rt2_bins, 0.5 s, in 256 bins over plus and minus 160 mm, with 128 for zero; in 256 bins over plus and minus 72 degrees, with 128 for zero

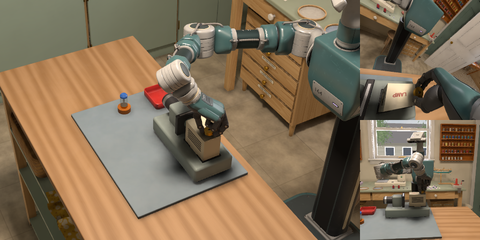R 503 -44 168, 0 1 -100, -84 55 0, 20, tips 17 29 124, 24 63 125, 5 64 124, -10 43 56, -22 42 51. Base. Camera 1270 984 1304, -41 -64 -65, -85 52 3

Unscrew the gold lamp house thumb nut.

0 129 127 128 127 128 118 189 129 109 134 129 137 130 128 136 131 128 128 128 128 128 128 128 128 128
